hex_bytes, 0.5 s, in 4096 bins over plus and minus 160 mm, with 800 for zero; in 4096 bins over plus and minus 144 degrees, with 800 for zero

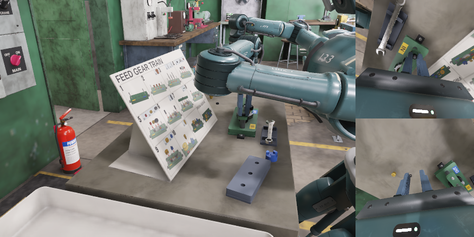R 235 287 1144, -1 100 0, 64 0 -77, 26. L 207 335 838, 0 100 0, -100 0 -2, 12. Base. Camera 1274, -1 39 92, 100 2 0

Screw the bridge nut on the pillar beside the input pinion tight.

800800800800800800C2E8008018008067FF68EC00800800800
